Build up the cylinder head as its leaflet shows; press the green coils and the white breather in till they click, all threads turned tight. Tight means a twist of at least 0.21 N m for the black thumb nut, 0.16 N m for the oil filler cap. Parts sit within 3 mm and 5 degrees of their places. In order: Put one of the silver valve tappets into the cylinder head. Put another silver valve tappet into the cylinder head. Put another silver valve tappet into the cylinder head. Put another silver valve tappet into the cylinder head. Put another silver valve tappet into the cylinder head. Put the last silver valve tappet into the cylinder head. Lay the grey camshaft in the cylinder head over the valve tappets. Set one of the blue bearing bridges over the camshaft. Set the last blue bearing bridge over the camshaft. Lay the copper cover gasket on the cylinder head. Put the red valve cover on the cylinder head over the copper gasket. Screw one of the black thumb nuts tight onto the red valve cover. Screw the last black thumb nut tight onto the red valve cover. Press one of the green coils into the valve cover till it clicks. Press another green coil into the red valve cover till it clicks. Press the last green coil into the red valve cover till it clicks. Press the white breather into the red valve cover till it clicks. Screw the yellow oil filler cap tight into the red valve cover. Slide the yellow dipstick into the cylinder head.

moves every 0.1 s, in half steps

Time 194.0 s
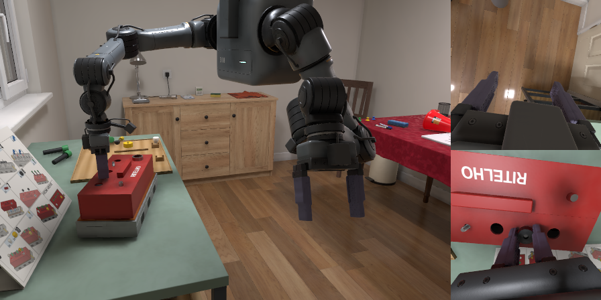C517 R407590481500600500532500405026e409498550 L543569382505590456405491470094e581563468

hold
R500500500500498500510
hold
hold
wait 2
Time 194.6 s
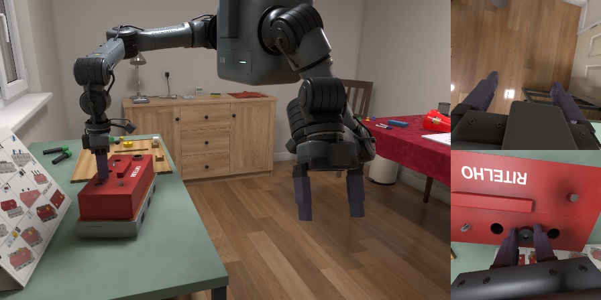C517 R407590481500600500532500405035e409498550 L543569382505590456405491470094e581563468

hold
R500500500500494500500
R500500500500458500500
R500500500500418500500
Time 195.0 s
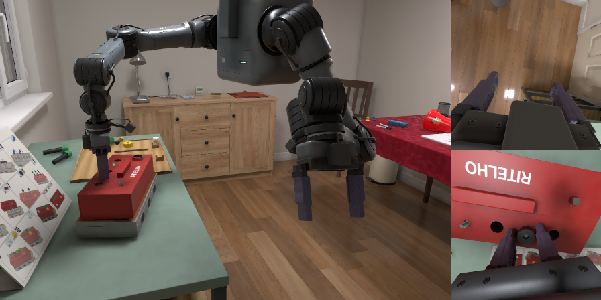C517 R407591481500600500538500408036e409497550 L543569382505590456405491470094e581563468

R500500500500400500500e501474496
R502500499500398500500
R500500500500398500500e504466493
R500500500500398500500
